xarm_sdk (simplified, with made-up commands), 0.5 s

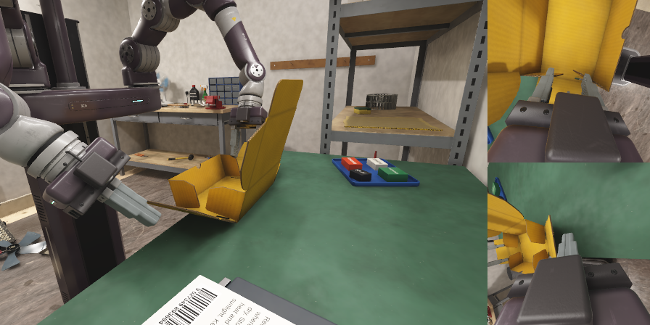R 516 -266 941, 51 45 -73, 3 -86 -51, 0. L 494 106 944, 7 -39 -92, -100 -4 -5, 56. Base. Camera 796 -506 1126, -43 85 -29, 90 44 -2
right.set_servo_cartesian([515.6, -266.3, 941.4, -144.7, -27.1, -15.8])
right.set_gripper_position(0)
left.set_servo_cartesian([493.5, 105.6, 944.1, -176.8, -23.2, -88.7])
left.set_gripper_position(503)
base.move(0.0, 0.0, 0.0)

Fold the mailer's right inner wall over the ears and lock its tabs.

right.set_servo_cartesian([528.3, -249.5, 923.7, -145.0, -27.3, -15.7])
left.set_servo_cartesian([493.6, 106.1, 937.2, -177.4, -22.9, -88.4])
left.set_gripper_position(516)
